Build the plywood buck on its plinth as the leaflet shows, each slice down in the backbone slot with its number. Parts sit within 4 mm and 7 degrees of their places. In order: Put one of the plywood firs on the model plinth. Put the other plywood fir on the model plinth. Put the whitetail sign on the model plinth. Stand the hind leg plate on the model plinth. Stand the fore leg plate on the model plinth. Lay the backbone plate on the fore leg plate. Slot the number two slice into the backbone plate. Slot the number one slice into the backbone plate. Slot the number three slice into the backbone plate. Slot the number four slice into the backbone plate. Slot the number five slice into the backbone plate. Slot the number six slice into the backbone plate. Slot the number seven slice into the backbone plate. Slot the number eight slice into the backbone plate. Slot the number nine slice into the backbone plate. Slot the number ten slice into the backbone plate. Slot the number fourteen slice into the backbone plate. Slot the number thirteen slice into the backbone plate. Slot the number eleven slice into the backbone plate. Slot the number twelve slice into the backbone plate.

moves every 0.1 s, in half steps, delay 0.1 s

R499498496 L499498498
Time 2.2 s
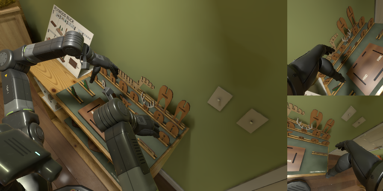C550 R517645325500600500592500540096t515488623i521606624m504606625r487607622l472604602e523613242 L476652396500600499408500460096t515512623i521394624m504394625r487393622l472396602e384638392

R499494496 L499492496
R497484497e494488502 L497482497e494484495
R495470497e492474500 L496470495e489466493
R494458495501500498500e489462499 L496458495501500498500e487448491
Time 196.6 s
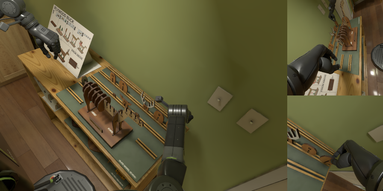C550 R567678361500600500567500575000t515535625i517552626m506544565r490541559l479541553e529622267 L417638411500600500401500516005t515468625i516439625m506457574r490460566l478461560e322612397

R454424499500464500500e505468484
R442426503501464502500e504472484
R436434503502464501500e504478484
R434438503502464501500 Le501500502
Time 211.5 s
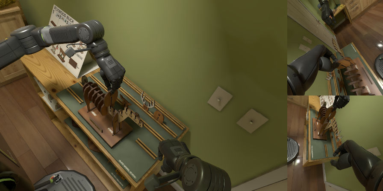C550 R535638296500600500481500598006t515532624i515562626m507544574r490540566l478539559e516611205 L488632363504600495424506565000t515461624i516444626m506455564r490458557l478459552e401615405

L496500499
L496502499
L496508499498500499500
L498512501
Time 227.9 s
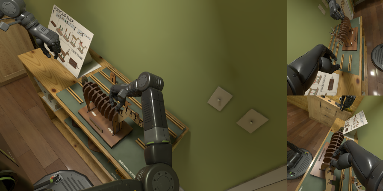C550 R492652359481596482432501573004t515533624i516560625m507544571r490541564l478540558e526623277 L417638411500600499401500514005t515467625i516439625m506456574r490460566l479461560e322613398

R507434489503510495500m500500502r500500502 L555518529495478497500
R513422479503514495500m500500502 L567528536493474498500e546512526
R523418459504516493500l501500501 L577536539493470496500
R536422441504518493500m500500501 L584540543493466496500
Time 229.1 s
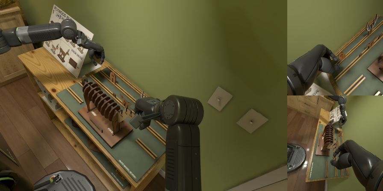C550 R517627322491599495462502592005t515532625i516561625m506544574r490541566l479539560e529611237 L465665437512598484414502449005t515467625i516439625m506456574r490460566l479461560e361626410

R553520415503518491500 L561554536494468495500
R552524417504516493500 L550550529495472497500
R545526428502514493500 L533544519497478497500
R536526439502514493500 L518536511499484496500
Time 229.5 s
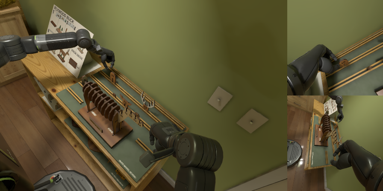C550 R529632305497600498474501597005t515532625i516561625m506544574r490541566l479539560e522612216 L478676444517597482427500432005t515467625i516439625m506456574r490460566l479461560e376631409

R526524454503512495500 L504520507499492498500
R518518469501508496500 L499506502
R508510485 Le501494504
hold
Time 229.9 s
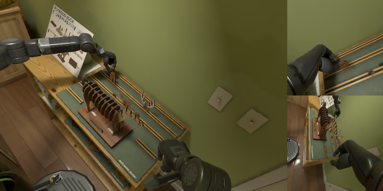C550 R535637296500600500481500598005t515532625i516561625m506544574r490541566l479539560e516611205 L480680445519597482430500428005t515467625i516439625m506456574r490460566l479461560e379634408

R498498499500500500500
L498496501
R496498499 L498500501
L498512499498500501500
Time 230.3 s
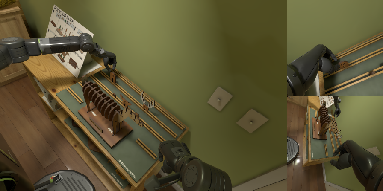C550 R536638296500600500481500598005t515532625i516561625m506544574r490541566l479539560e515611204 L480681445519597482431500428005t515467625i516439625m506456574r490460566l479461560e379633408

L496526499
L496532499
L496528499
L496514499
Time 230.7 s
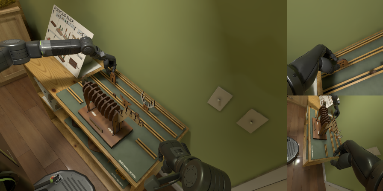C550 R535638296500600500481500598005t515532625i516561625m506544574r490541566l479539560e515611204 L480686445518597481431499428005t515467625i516439625m506456574r490460566l479461560e380635408

hold
hold
Lt500496500i500503500
Lt500493499i500505500
Li500505500
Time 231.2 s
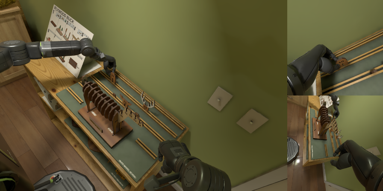C550 R535638296500600500481500598005t515532625i516561625m506544574r490541566l479539560e515611204 L479687445518597482431500428004t515467625i516439626m506456574r490460566l479461560e380636407

Lt500494500i501506500
Lt500499500i501503500
Lt500497498i501505498m500500499r500500499l500500499
Lt501493497i501507497m500500497r500500497l500500497
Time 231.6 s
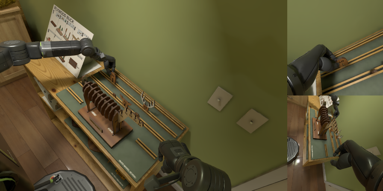C550 R535638296500600500481500598005t515532625i516561625m506544574r490541566l479539560e515611204 L480687445518597482431500428000t515462625i516443626m506456574r490460566l479461560e380636407

Ll501500497
Lt501492498i501507498m500500497r500500497
Lm500500497r500500497l501499497
Lm500500497
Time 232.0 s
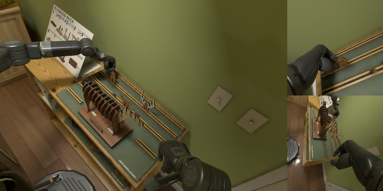C550 R535638296500600500481500598005t515532625i516561625m506544574r490541566l479539560e515611205 L480687445518597482431500428000t515461624i516444625m507456571r490460563l479461557e380636407

Lm500500497r500500497l500500498
Lm500500497l500499498
L496498501
L497498503m500499498r500499498
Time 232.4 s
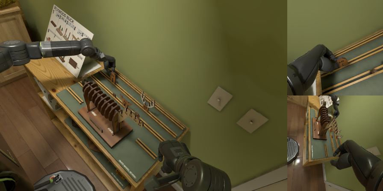C550 R535638296500600500481500598005t515532625i516561625m506544574r490541566l479539560e515611204 L479687445518597482431500428000t515461624i516444626m507456567r490460559l479460553e380636407

L496498501
hold
hold
Lm500500499r499499499l500499499
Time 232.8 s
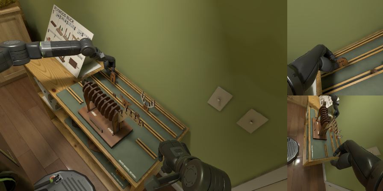C550 R535638296500600500481500598005t515532625i516561625m506544574r490541566l479539560e515611204 L479687446519597482431500428000t515461624i516444626m507455565r490459558l479459553e380636407

L496488501
L496468501
L499446496500506500500
L502432487500516500500
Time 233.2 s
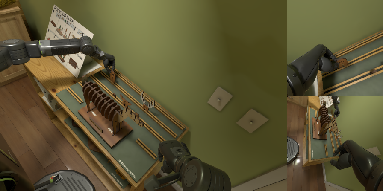C550 R535638296500600500481500598005t515532625i516561625m506544574r490541566l479539560e515611204 L479683446518597482430500428000t515461624i516444626m507455565r490458557l478458552e379635408

L506426473498526499500
L511422455498532499500
L515424441499536498500e506470506
L517424432499538498500
